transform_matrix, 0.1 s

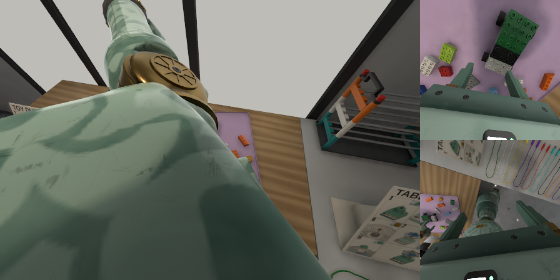R 391 -130 521, -1 0 -100, 0 -100 0, 110. L 149 524 94, 0 0 -100, 99 -11 0, 71. Base. Head 73 55. Camera 62 69 685, 17 55 -82, 96 -29 0
right matrix: 1.000 0.001 -0.006 0.391 0.001 -1.000 -0.001 -0.130 -0.006 0.001 -1.000 0.521; gripper: 0.110
left matrix: 0.112 0.994 -0.003 0.149 0.994 -0.112 -0.001 0.524 -0.002 -0.003 -1.000 0.094; gripper: 0.071
base: 0.000 0.000 0.000
head: 1.277 0.962

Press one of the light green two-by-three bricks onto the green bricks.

right matrix: 1.000 0.001 -0.005 0.391 0.001 -1.000 -0.001 -0.130 -0.005 0.001 -1.000 0.521
left matrix: -0.201 0.980 0.006 0.115 0.980 0.201 -0.004 0.525 -0.005 0.005 -1.000 0.093
